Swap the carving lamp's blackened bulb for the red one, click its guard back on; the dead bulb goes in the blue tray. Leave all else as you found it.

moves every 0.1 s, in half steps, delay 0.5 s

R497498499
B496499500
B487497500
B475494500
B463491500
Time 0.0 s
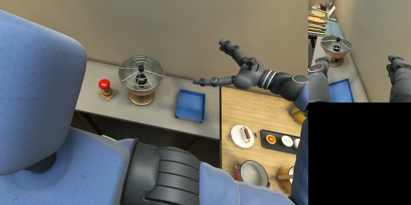C562 R562612354433537565558470576152t500408677i515590678m485590678e641660228

R497494492 B454488500
B447486500
B442485500
B439485500
B441486499
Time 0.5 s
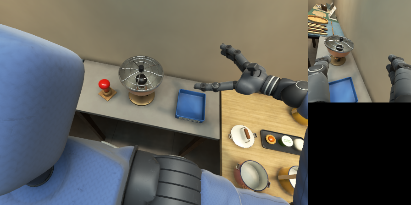C562 R562613347433537565558471576152t500408677i515590678m485590678e641660222

B445487499
B451488499
B461490500
B472493500
B484496500
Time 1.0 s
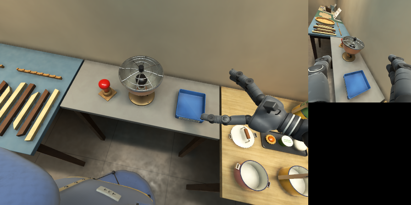C562 R564612314433537565558470576152t500408677i515590678m485590678e643660191

hold
hold
hold
hold
hold
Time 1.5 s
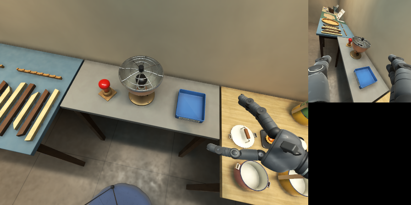C562 R565612291434537565558470576152t500408677i515590678m485590678e644660166

hold
hold
R503494497508490497500t500503500i500497500m500497500
R513492494515476495500t500512500i500489500m500489500
R520488491525464492500i500488500m500488500
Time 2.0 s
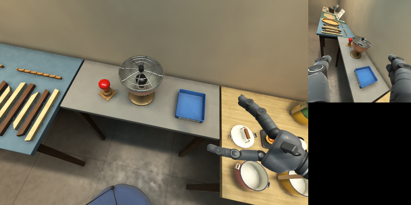C562 R565612292434537565558471576152t500408677i515590678m485590678e644660165

R526486489534454488500t500510499i500489499m500489499
R530484490541446490500t500508499i500490499m500490499
R530482490547444494500t500507500i500489500m500489500
R528482490552444499500t500506500i500488500m500488500
R526482491558446501500t500506500i500488500m500488500e527424499
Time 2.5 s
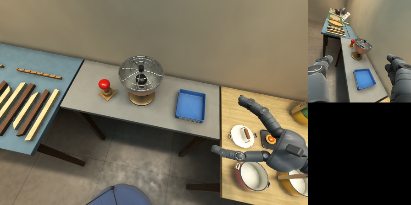C562 R567611291427534559547463580145t500416677i515583679m485583679e644661165

R525482493561450504500t500507500i500488500m500488500
R520482495562452508500t500508500i500488500m500488500
R515484499563456512500t500508500i500488500m500488500
R511484502565460516500t500509500i500488500m500488500
R506486504560468515500t500509500i500488500m500488500
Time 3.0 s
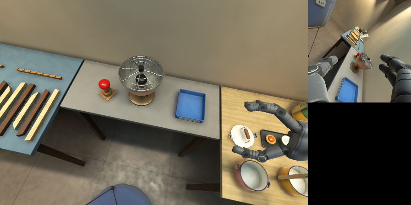C562 R576607287406520528504426567116t500428677i515566678m485566678e648653166

R498488507552476516500t500510500i500488500m500488500
R494490506541482515500t500510500i500488500m500488500
R494492506529490509500t500510500i500488500m500488500
R493494505519496506500t500512500i500490500m500490500
R493494505515496506500t500512500i500495500m500495500
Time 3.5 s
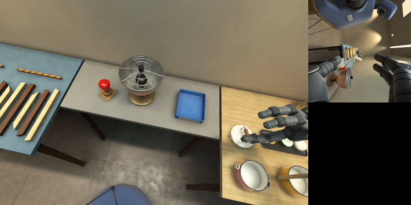C562 R581603286400504493495401511086t500439677i515548678m485548678e655624169

R493494505515496506500t500512500i500497500m500497500
R493494505515498506500t500512500
R493496505512498504500t500509498i500491498m500491498
R493496505510498505500t500503500i500499500m500499500
R493494505510498505500t500509498i500494499m500494499
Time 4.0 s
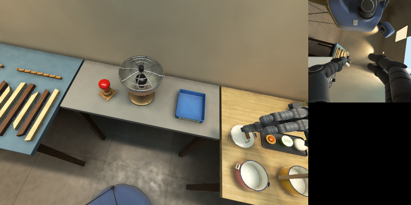C562 R580601287402499481505402480054t500455677i515532678m485532678e657611172

R493496505510498503500t500501501i500504501m500503501
R493496505511498502500i500503501m500503501
R493496505511498502500t500497501
R492496507512498504500
R491496510516500505500m500501500
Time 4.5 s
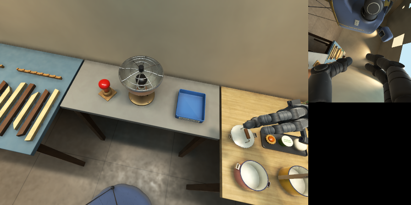C562 R579601289403497478510406468036t500468676i515526677m485526677e657612175

R489496510518500504500
R486494509518498504500
R486496509518498504500
R485498512518500504500
R485496512516502505500
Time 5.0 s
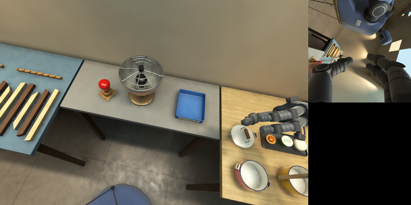C562 R578600290403496475514410458037t500469677i515529678m485529678e657613178

R484496510516500505500
R484498510518500502500
R483496512518502502500
R479496514520504504500
R479498514520504502500
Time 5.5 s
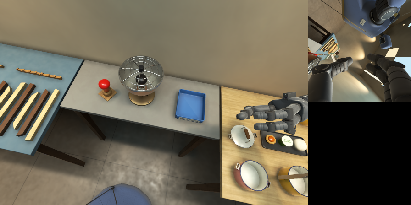C562 R575600293404497474518420443037t500469677i515529678m485529678e658612182

R481496513520502502500
R479496514520502502500
R476498517520504502500
R470498519523506500500
R465498523527508499500
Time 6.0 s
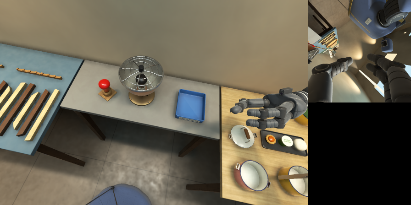C562 R571600297403498475520432430037t500469677i515529678m485530678e658612186

R464496525529508498500
R462496526531510498500
R447500535540514495500
R427502551552518491500
R415502561558522484500e498482532
